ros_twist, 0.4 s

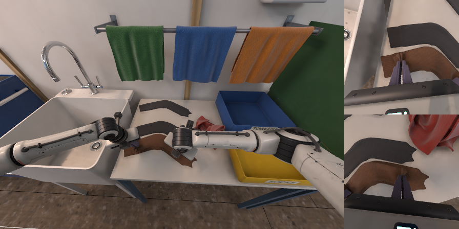R 432 -35 810, 32 -1 -95, -54 -82 -17, 4. L 471 195 809, 31 -9 -95, 27 -95 18, 6. Base. Head 0 45. Camera 151 0 1361, 71 0 -71, 0 -100 0

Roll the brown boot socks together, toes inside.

right_twist: {linear: {x: -0.008, y: 0.003, z: -0.009}, angular: {x: 0.00, y: 0.00, z: 0.00}}
right_gripper: {position: 0.005}
left_twist: {linear: {x: -0.007, y: 0.000, z: -0.008}, angular: {x: 0.00, y: 0.00, z: 0.00}}
left_gripper: {position: 0.006}
cmd_vel: {linear: {x: 0.000, y: 0.000}, angular: {z: 0.000}}
head: {pan: 0.00, tilt: 0.00}
